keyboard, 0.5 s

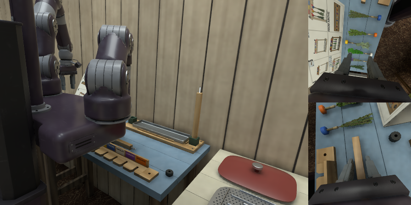R -229 438 924, -44 84 32, 59 0 81, 36. L -478 228 1079, 0 100 0, -59 0 -81, 46. Base. Camera 1277, 1 26 96, 100 -5 0

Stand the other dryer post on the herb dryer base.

R> f1 s1 x21
